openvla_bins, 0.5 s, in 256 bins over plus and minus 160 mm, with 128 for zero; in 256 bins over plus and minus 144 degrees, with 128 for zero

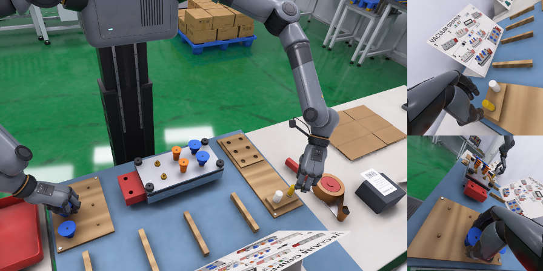R -425 220 848, -8 72 69, 99 -2 14, 33, tips 17 20 124, 26 70 125, 6 69 125, -13 40 67. L 320 152 927, -9 72 69, 22 -66 72, 30, tips 17 -24 124, 26 -70 125, 6 -70 124, -13 -40 67. Base. Camera 821, 9 -73 -68

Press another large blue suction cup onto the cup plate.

130 117 117 128 128 128 38 131 157 118 127 117 124 128 113 122 128 128 125 128 128 128 128 128 128 79 128 128 128 128 128 128 128 128 128 128 128 128 128 128 128
